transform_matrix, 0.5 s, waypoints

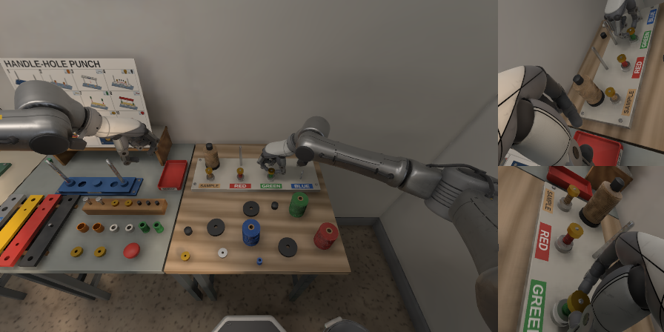R 635 -84 60, 0 0 -100, 40 91 0, 12, tips 16 30 122, 18 69 124, 7 47 80, -11 44 71. L 548 299 223, 0 0 -100, -70 71 0, 12, tips 16 -31 122, 18 -71 123, 7 -47 80, -11 -43 71. Base. Head 0 48. Camera 134 1 648, 67 0 -75, 0 -100 0
right matrix: -0.914 0.405 -0.001 0.635 0.405 0.914 -0.002 -0.084 0.000 -0.002 -1.000 0.060; gripper: 0.012; thumb: 0.016 0.030 0.122; index: 0.018 0.069 0.124; middle: 0.007 0.047 0.080; ring: -0.011 0.044 0.071
left matrix: -0.710 -0.704 -0.001 0.548 -0.704 0.710 -0.004 0.299 0.003 -0.003 -1.000 0.223; gripper: 0.012; thumb: 0.016 -0.031 0.122; index: 0.018 -0.071 0.123; middle: 0.007 -0.047 0.080; ring: -0.011 -0.043 0.071
base: 0.000 0.000 0.000
head: -0.002 0.837

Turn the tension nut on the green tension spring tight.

right matrix: -0.898 0.441 -0.003 0.635 0.441 0.898 -0.004 -0.084 0.001 -0.005 -1.000 0.060; gripper: 0.000; thumb: 0.019 0.058 0.112; index: 0.023 0.044 0.110; middle: 0.007 0.047 0.075; ring: -0.011 0.044 0.067
left matrix: -0.710 -0.704 -0.001 0.549 -0.704 0.710 -0.004 0.299 0.003 -0.002 -1.000 0.223; gripper: 0.013; index: 0.018 -0.072 0.124
